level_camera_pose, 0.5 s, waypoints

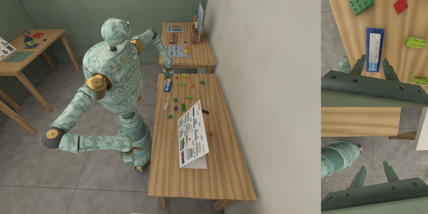R -197 864 362, 0 100 -1, 17 -1 -99, 50. L 54 999 1286, 1 100 0, 93 -1 -37, 48. Base. Camera 1087, -2 74 67, 100 3 0
R451716340500600499517499401050 L514750571501600500593499463048 B500500500

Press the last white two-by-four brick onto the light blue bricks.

R451716341500600499516499401050 L513749551500600499544499410048
